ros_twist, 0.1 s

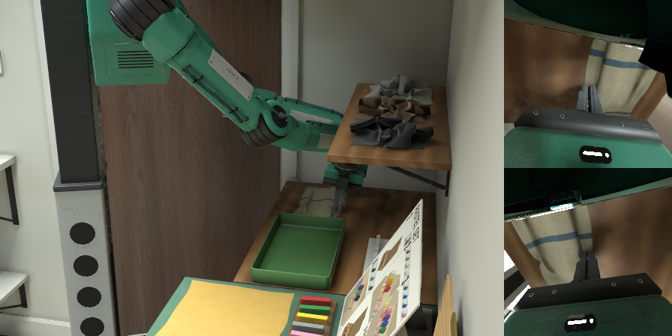R 599 25 818, -13 5 -99, 92 -36 -14, 3. L 642 122 820, -12 5 -99, -93 35 13, 3. Base. Camera 113 -1744 1629, 12 93 -35, 99 -13 -1

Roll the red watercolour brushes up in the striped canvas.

right_twist: {linear: {x: -0.033, y: 0.011, z: -0.001}, angular: {x: 0.03, y: 0.04, z: 0.00}}
right_gripper: {position: 0.007}
left_twist: {linear: {x: -0.034, y: 0.013, z: -0.004}, angular: {x: -0.01, y: 0.07, z: 0.00}}
left_gripper: {position: 0.007}
cmd_vel: {linear: {x: 0.000, y: 0.000}, angular: {z: 0.00}}
